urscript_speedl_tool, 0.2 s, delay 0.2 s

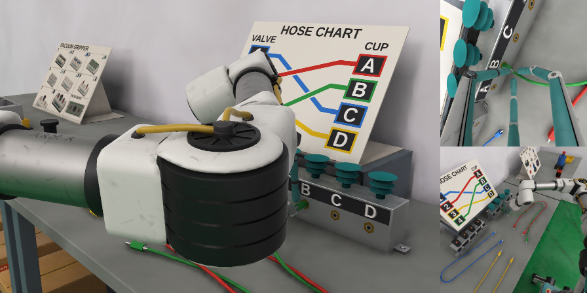R 137 361 819, 50 78 38, -61 63 -48, 18, tips 0 -16 200, 13 8 199, -13 8 200. Base. Camera 1230, 0 29 96, 100 -1 0

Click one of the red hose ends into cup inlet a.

speedl(in_tool([-0.027, 0.012, -0.081, 0.02, -0.60, -0.76]), a=5)
rq_move(228)
set_thumb([0.000, 0.000, 0.000])
set_index([0.000, 0.000, 0.000])
set_middle([0.000, 0.000, 0.000])
set_base([0.000, 0.000, 0.00])
